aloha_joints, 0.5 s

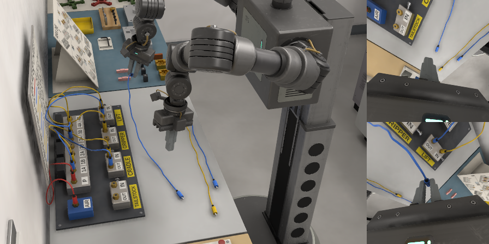R joints 119 21 -125 120 -68 1 -53, 500 -225 209, 21 -18 -96, 80 -53 28, 12. L joints 120 23 -125 128 -63 2 -64, 453 215 200, 14 10 -99, -94 -30 -16, 0. Torso joints 756. Base. Camera 686 1341 1135, -19 -78 -59, -97 23 1
[2.094, 0.399, -2.189, 2.227, -1.098, 0.033, -1.117, 0.00, 2.076, 0.363, -2.179, 2.094, -1.189, 0.009, -0.921, 0.11, 0.756, 0.000, 0.000, 0.000]

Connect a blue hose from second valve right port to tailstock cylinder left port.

[1.952, 0.156, -2.269, 2.048, -1.215, 0.163, -1.127, 0.19, 2.076, 0.363, -2.179, 2.095, -1.190, 0.010, -0.920, 0.00, 0.756, 0.000, 0.000, 0.000]
